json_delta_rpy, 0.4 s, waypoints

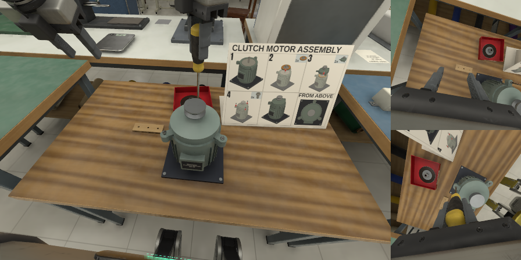R 482 40 329, 0 1 -100, -79 -61 0, 29. L 468 320 318, 41 2 -91, 3 -100 0, 56. Base. Head 6 51. Camera 115 8 490, 63 7 -78, 11 -99 0

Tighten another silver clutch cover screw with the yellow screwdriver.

{"right": {"position": {"x": 0.4, "y": 0.5, "z": 7.2}, "rotation": {"roll": -0.3, "pitch": 0.0, "yaw": -17.5}, "grip": 0.00}, "left": {"position": {"x": 0.4, "y": 0.2, "z": -0.2}}, "base": {"forward": -0.1, "left": 0.0, "turn_left": 0.0}}
